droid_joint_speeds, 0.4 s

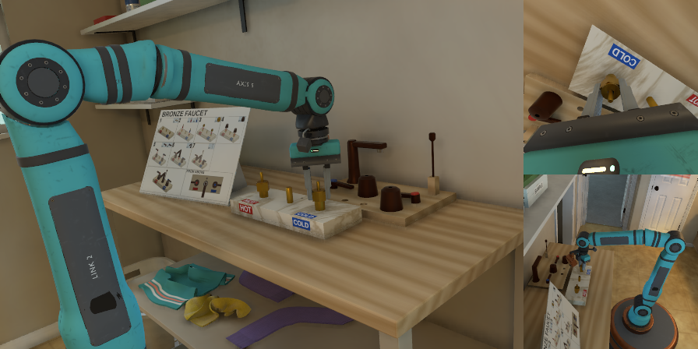R joints -1 -9 113 0 76 -47, 555 5 78, 0 0 -100, -73 68 0, 29. Base. Camera -113 -763 382, 54 81 -23, 81 -58 -11

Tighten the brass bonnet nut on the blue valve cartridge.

[-0.01, 0.00, 0.00, -0.01, -0.01, 2.07, 0.83, 0.000, 0.000, 0.000]
